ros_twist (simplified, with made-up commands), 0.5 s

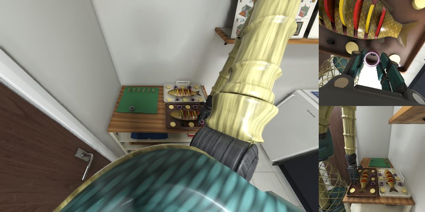R 238 -587 71, 1 1 -100, -65 -76 -1, 40. Base. Head -40 51. Camera 107 -52 790, 49 -41 -77, -65 -76 0

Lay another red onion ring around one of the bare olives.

twist: {linear: {x: -0.009, y: -0.005, z: -0.031}, angular: {x: 0.00, y: 0.00, z: 0.00}}
gripper: {position: 0.038}
cmd_vel: {linear: {x: 0.000, y: 0.000}, angular: {z: 0.000}}
head: {pan: 0.00, tilt: 0.00}
